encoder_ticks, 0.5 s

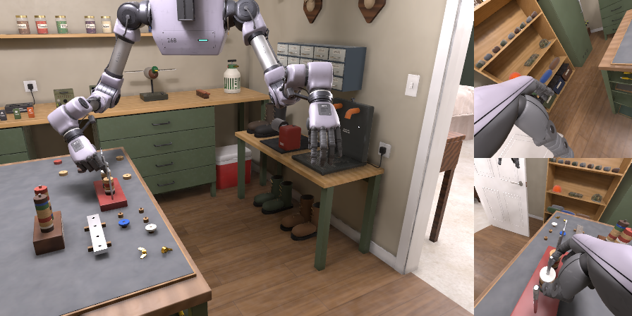R joints -5 25 104 60 -74 -19, 395 -268 106, -25 34 -91, 86 51 -4, 20, tips 15 22 124, 23 70 125, 5 44 63, -12 42 56, -28 39 51. L joints 24 25 91 25 -78 0, 592 425 254, 0 0 -100, -100 0 0, 96, tips 15 12 123, 26 -105 124, 5 -106 125, -16 -106 122, -40 -102 103. Torso joints 754. Base. Camera 1496 253 584, -93 -4 -36, -5 100 0
1988,2334,3231,2728,1206,1837,20,15,22,124,23,70,125,5,44,63,-12,42,56,-28,39,51,2322,2329,3082,2328,1162,2053,96,15,12,123,26,-105,124,5,-106,125,-16,-106,122,-40,-102,103,754,0,0,2048

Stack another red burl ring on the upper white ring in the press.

2075,2429,3131,2877,1108,1690,21,15,22,124,23,72,125,5,43,73,-12,40,65,-27,37,58,2322,2329,3082,2328,1162,2053,96,15,12,123,26,-105,124,5,-106,125,-16,-106,122,-40,-102,103,754,0,0,2048
